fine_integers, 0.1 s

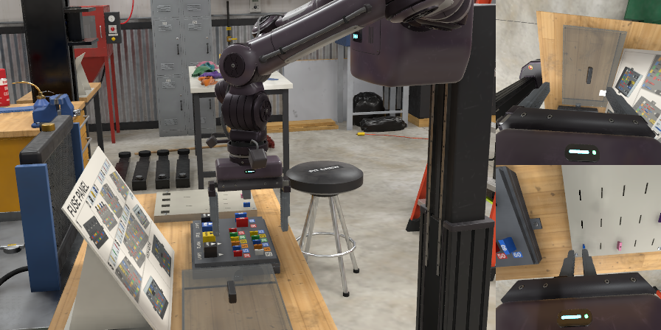R 364 -241 43, 0 0 -100, -12 -99 0, 14. L 475 314 164, 0 0 -100, 99 -12 0, 110. Base. Camera 697 1354 565, -20 -94 -26, -98 22 -3
36434,-24076,4290,-31352,1851,18,1415,47501,31386,16378,-23448,-20873,-9,11000,0,0,0

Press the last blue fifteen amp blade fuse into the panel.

36281,-25203,3526,-31380,1868,19,1415,47517,31407,16355,-23448,-20871,-1,11000,5,9,3
